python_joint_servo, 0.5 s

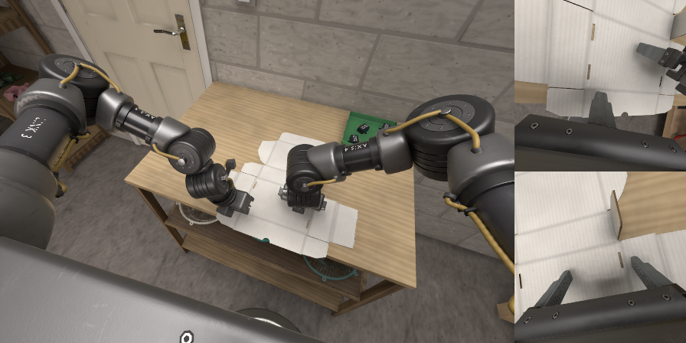R joints 86 -7 -125 91 -63 -31 16, 524 -16 21, 45 -4 -89, -10 -100 0, 107. L joints 85 33 -120 123 -42 -32 -23, 431 143 47, 24 -30 -92, -19 -95 26, 0. Torso joints 773. Base. Head 15 52. Camera 122 19 662, 59 16 -79, 27 -96 0
right.servo_j([1.502, -0.120, -2.174, 1.591, -1.102, -0.535, 0.274])
right.gripper.move(0.107)
left.servo_j([1.478, 0.581, -2.092, 2.149, -0.730, -0.567, -0.405])
left.gripper.move(0.000)
torso.move(0.773)
base.move(0.000, 0.000, 0.000)
head.move(0.269, 0.914)

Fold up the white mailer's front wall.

right.servo_j([1.470, -0.123, -2.191, 1.552, -1.070, -0.550, 0.241])
right.gripper.move(0.110)
left.servo_j([1.065, 0.774, -2.024, 2.264, -0.226, -0.865, -1.054])
